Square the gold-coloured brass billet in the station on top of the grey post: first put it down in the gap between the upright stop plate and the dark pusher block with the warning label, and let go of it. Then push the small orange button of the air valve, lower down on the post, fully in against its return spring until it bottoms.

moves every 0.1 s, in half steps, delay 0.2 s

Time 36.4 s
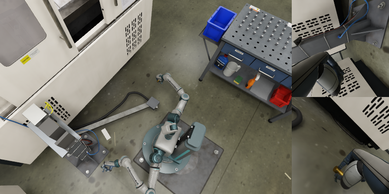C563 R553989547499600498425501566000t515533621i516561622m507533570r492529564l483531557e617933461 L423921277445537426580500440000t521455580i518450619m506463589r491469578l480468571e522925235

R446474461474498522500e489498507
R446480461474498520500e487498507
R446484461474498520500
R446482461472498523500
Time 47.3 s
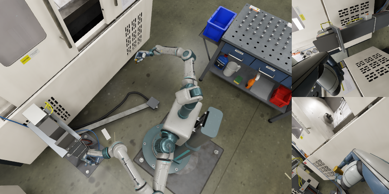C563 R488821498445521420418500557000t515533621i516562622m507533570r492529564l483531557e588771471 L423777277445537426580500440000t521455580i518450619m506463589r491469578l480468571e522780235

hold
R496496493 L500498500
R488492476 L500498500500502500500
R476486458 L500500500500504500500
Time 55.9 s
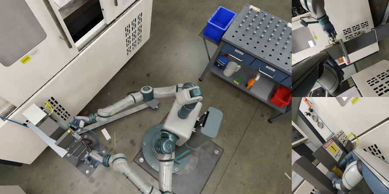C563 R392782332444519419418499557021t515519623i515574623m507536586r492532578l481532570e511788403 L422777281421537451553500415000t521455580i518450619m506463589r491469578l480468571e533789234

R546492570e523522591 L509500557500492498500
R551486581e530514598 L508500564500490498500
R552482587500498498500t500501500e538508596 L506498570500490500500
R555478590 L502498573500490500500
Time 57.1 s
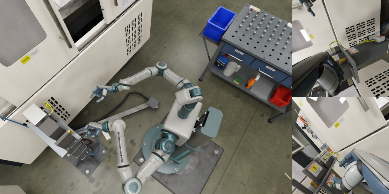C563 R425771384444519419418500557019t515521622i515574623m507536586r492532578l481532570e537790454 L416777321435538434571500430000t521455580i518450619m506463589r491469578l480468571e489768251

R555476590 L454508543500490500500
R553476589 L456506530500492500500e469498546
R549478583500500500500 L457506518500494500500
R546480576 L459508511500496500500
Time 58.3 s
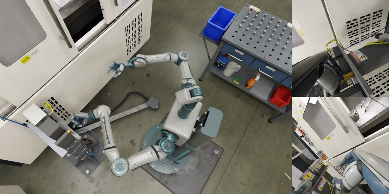C563 R449760423444519419418500557019t515521622i515574623m507536586r492532578l481532570e576778471 L395781334445537426580500440000t521455580i518450619m506463589r491469578l480468571e472764274

L500502498
L496512491
L492522483
L487520478
L485516477
L485508479
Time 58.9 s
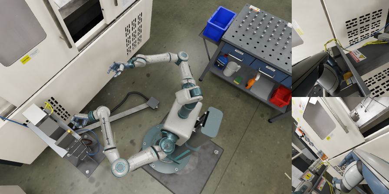C563 R449761423444519419418500557019t515521622i515574623m507536586r492532578l481532570e576778471 L394783332445537426580500440000t521455580i518450619m506463589r491469578l480468571e472765273

L487502480
L485500481
L485500479
L485500481
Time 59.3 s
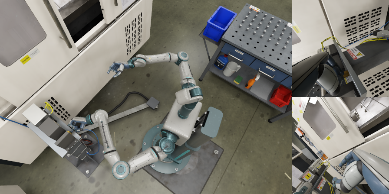C563 R449761423444519419418500557019t515521622i515574623m507536586r492532578l481532570e576778471 L391785327445537426580500440000t521455580i518450619m506463589r491469578l480468571e474767270

L488500482
L492500490
hold
hold
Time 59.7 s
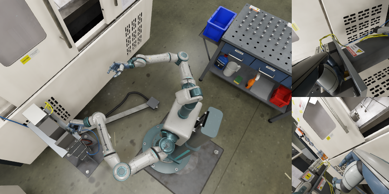C563 R449761423444519419418500557019t515521622i515574623m507536586r492532578l481532570e576778471 L388785323445537426580500440000t521455580i518450619m506463589r491469578l480468571e474767268

hold
L514498515502502500500
L526498533503504497500
L540496550503508497500
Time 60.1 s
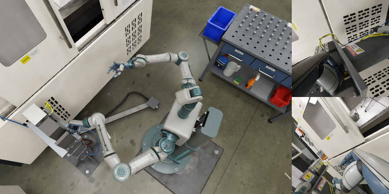C563 R449761423444519419418500557019t515521622i515574623m507536586r492532578l481532570e576778471 L388785323445537426580500440000t521455580i518450619m506463589r491469578l480468571e475767268

R500500500498500500500 L547502561503510497500
R500500500 L537530557503512495500
Re500506500 L523562548505512495500
L502586528505510495500
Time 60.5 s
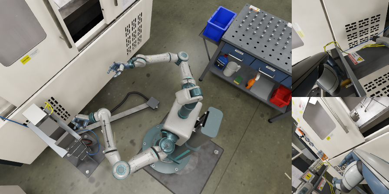C563 R449761423444519419418500557019t515521622i515574623m507536586r492532578l481532570e576778471 L396786335440541431576500435000t521455580i518450619m506463589r491469578l480468571e473766271

L489600515503508497500
L483604508503506497500
Re500500498 L483608508503508497500e498564502
L483604508503508497500e506590501
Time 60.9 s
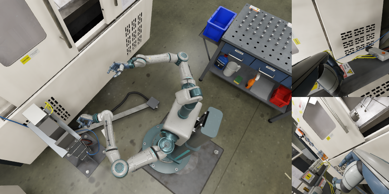C563 R449760423444518419418500557019t515521622i515574623m507536586r492532578l481532570e576779471 L396806341437544436571500430000t521455580i518450619m506463589r491469578l480468571e472771273

L485608505503508497500e513604505
L485604505503508497500e522600505
L484604503502508498500e527598510
L484596503502506500500e530592516
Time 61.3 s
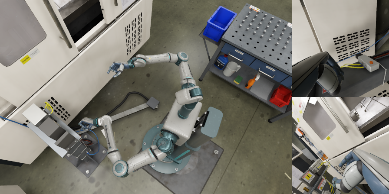C563 R449761423444518419418500557019t515521622i515574623m507536586r492532578l481532570e576779471 L392829343435547440567499426000t521455580i518450619m506463589r491469578l480468571e473789274

L487584505502506500500e533580517
L489572505502506500500e531564518
L490558502502504500500e526548515
L492542502502504500500e519536512
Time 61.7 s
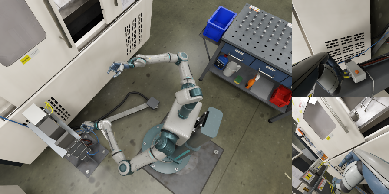C563 R449760423444518419418500557019t515521622i515574623m507536586r492532578l481532570e576779471 L389849344433549444564499423000t521455580i518450619m506463589r491469578l480468571e479808277

L496530501e514526509
L498516502e508514506
hold
L500500500
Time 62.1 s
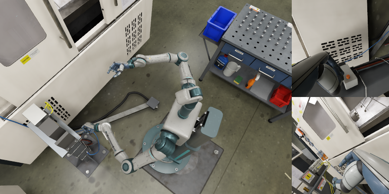C563 R449761423444518419418500557019t515521622i515574623m507536586r492532578l481532570e576779471 L388857344432550446562500422000t521455580i518450619m506463589r491469578l480468571e483817280

hold
L500502498
L492508494
L483516487e508512506
L480518484e510516508
L482516484e507510505
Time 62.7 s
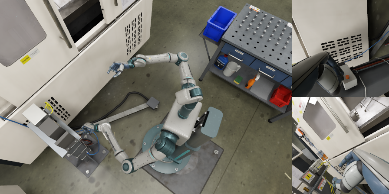C563 R449760423444518419418500557019t515521622i515574623m507536586r492532578l481532570e576779471 L386859343432550446562500422000t521455580i518450619m506463589r491469578l480468571e484818281

L486508485e504504501
L489502488
L489500488
L491500488
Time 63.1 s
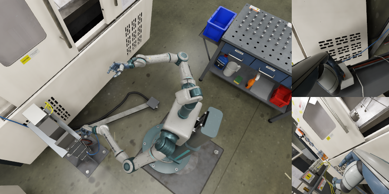C563 R449760423444518419418500557019t515521622i515574623m507536586r492532578l481532570e576779471 L383861340432550446562500422000t521455580i518450619m506463589r491469578l480468571e485820282

L493500489
L493500489
hold
Li500499500
